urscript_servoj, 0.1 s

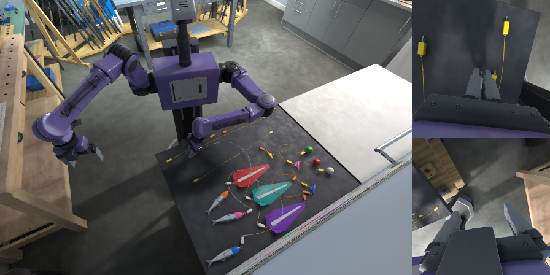R joints 151 -2 -42 80 49 -94 -13, 488 -468 274, 0 0 -100, 0 -100 0, 94. L joints 86 26 86 113 58 79 -8, 405 -56 39, 9 -33 -94, -96 -27 0, 11. Torso joints 682. Base. Camera 952 -101 934, -57 14 -81, 23 97 1
servoj([2.6312, -0.0382, -0.7291, 1.4038, 0.8602, -1.6477, -0.2289]) # right
rq_move(0) # right
servoj([1.5082, 0.4459, 1.5068, 1.9729, 1.0043, 1.3853, -0.1342]) # left
rq_move(226) # left
set_torso([0.682])
set_base([0.000, 0.000, 0.0000])

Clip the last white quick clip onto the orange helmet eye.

servoj([1.6141, 0.4925, 1.5818, 1.9409, 1.1544, 1.4721, -0.3060]) # left
rq_move(255) # left
set_base([0.000, 0.000, -0.0003])
